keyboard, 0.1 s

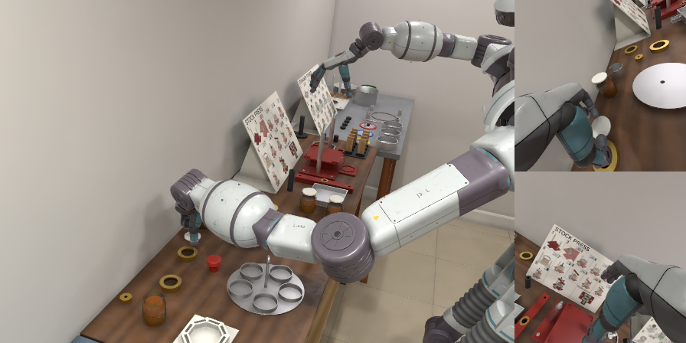R 325 525 1848, 0 100 0, -94 0 33, 119, tips 21 -14 152, 30 130 154, 6 130 155. L -140 822 1228, -1 100 -1, 27 -1 -96, 24, tips 24 -27 134, 25 -88 135, 8 -54 82. Base. Camera 862, 3 43 90, 100 -7 0

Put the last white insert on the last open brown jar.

L> d3 r8 s26 x15 middle 0 -1 -1
